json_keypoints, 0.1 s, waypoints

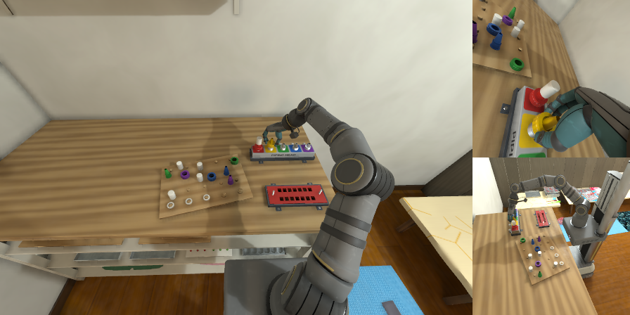R 598 -13 80, 0 0 -100, 56 83 0, 26, tips 13 19 104, 20 58 105, 5 58 105. Base. Camera 21 156 584, 70 -2 -72, -3 -100 0
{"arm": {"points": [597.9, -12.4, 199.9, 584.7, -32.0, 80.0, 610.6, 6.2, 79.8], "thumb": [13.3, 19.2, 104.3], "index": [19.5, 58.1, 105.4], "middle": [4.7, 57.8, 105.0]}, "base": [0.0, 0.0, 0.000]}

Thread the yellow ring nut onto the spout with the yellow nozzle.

{"arm": {"points": [596.3, -12.5, 199.6, 587.2, -26.2, 79.7, 605.1, 0.1, 79.6], "thumb": [14.6, 43.2, 96.4], "index": [18.1, 45.4, 101.4], "middle": [4.7, 46.5, 100.9]}, "base": [0.3, -0.4, 0.000]}
